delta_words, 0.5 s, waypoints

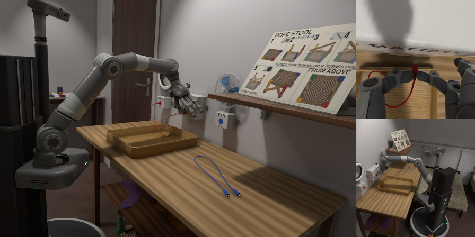R 69 270 1397, 41 91 4, 60 -24 -76, 4, tips 0 -16 159, 30 95 176, 0 11 161, -30 94 176. Base. Camera 439, 2 22 98, 100 -8 0

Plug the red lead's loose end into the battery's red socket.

R right 10 away 6 tipaway 0 close 4t500510494i500499500m500484491r500500500 B500500500
